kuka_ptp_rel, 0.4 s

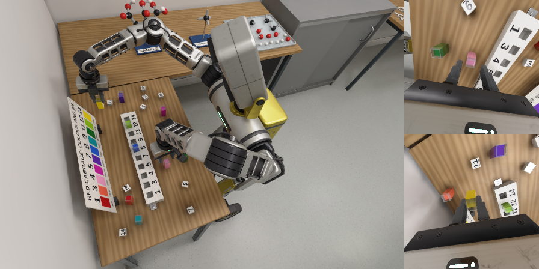R joints 118 46 -123 75 -69 84 121, 522 -337 120, 1 0 -100, -99 17 -1, 21. L joints 138 3 -128 113 -46 50 -7, 330 3 87, 0 0 -100, 99 13 0, 42. Torso joints 304. Base. Camera 461 401 950, -30 -45 -84, -92 38 13

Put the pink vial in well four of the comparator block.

R: PTP_REL {A1 4.13, A2 7.09, A3 0.10, A4 24.41, A5 -3.69, A6 -2.57, A7 9.57}
R: GRIP(17.4)
